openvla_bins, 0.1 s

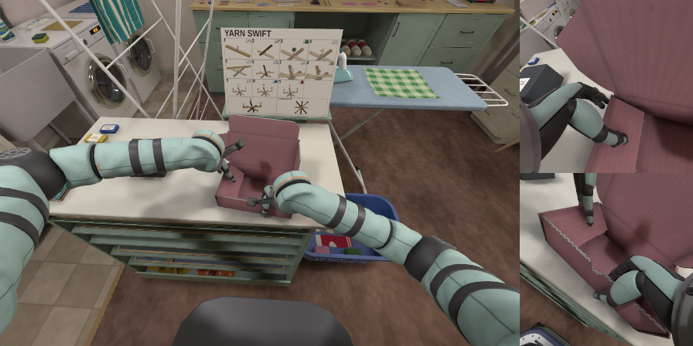R 9 107 606, -28 75 60, 1 -63 78, 0, tips 14 28 104, 16 39 102, 4 37 100. L -104 2 651, 37 58 72, 59 45 -67, 59, tips 13 -2 104, 18 -73 105, 4 -73 105. Base. Camera 552, 0 -63 -78

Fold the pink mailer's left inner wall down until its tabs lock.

128 128 128 128 125 132 0 128 128 128 128 128 128 128 128 128 128 130 130 130 111 130 133 127 127 128 128 128 128 128 128 128 128 128 128
